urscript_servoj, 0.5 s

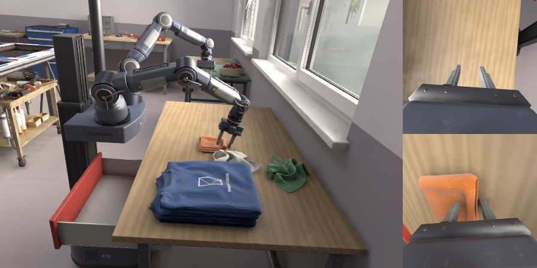R joints -4 75 2 47 -20 77 -73, 590 -120 821, -27 1 -96, 96 -2 -27, 48. L joints 23 32 -4 72 6 78 -120, 494 377 1016, -1 -42 -91, -100 2 0, 44. Torso joints 543. Base. Camera 425 -1348 1421, 4 91 -41, 100 -1 7
servoj([-0.0782, 1.3093, 0.0393, 0.8287, -0.3485, 1.3359, -1.2679]) # right
rq_move(143) # right
servoj([0.4085, 0.5557, -0.0683, 1.2645, 0.1123, 1.3676, -2.0874]) # left
rq_move(154) # left
set_torso([0.543])
set_base([0.000, 0.000, 0.0000])

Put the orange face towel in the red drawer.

servoj([-0.0782, 1.3222, 0.0396, 0.8099, -0.3424, 1.3785, -1.2699]) # right
rq_move(207) # right
set_base([0.000, 0.000, -0.0001])
